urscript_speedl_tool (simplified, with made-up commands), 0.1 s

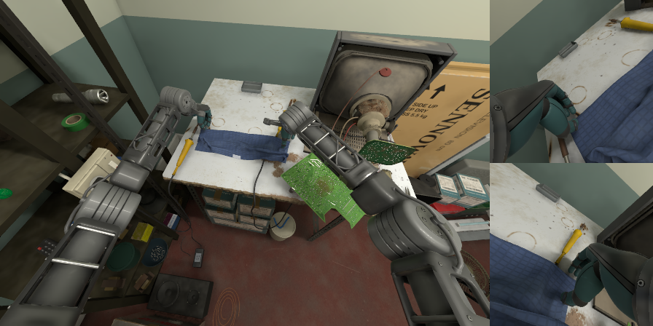R 165 539 490, 0 100 -4, 33 4 94, 43, tips 15 18 124, 21 75 125, 4 76 125, -13 77 122. L -172 537 573, -1 100 -2, -31 -3 -95, 13, tips 16 -37 121, 21 -63 124, 4 -67 124, -13 -69 121. Base. Head 8 55. Camera 1319, 0 82 57, 100 0 0

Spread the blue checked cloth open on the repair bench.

right: speedl(in_tool([-0.002, 0.006, 0.040, 0.00, 0.00, 0.00]), a=5)
right: rq_move(140)
right: set_thumb([0.000, 0.000, 0.000])
right: set_index([0.000, 0.000, 0.000])
right: set_middle([0.000, 0.000, 0.000])
right: set_ring([0.000, 0.000, 0.000])
left: speedl(in_tool([-0.007, 0.000, 0.049, 0.00, 0.00, 0.00]), a=5)
left: rq_move(181)
left: set_thumb([0.000, 0.000, 0.000])
left: set_index([0.000, 0.000, 0.000])
left: set_middle([0.000, 0.000, 0.000])
left: set_ring([0.000, 0.000, 0.000])
set_base([0.000, 0.000, 0.00])
set_head([0.00, 0.00])
